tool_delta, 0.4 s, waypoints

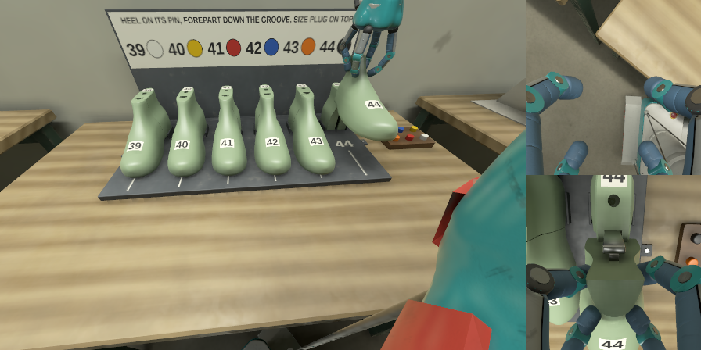R 220 118 479, 2 100 8, 78 4 -62, 36, tips 0 -26 122, 27 0 122, 0 23 122, -23 0 122. L -448 86 -58, -20 95 23, 4 -23 97, 65, tips 0 39 123, 39 0 123, 0 -39 123, -39 0 123. Base. Head -40 43. Camera 309, 0 68 73, 100 0 0

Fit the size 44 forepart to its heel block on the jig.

R498501527499499501485t500528484i461498474m502465475r535498474 L500500500500500500501t500499500i500500500m500501500r500500500 B500500500 E500500
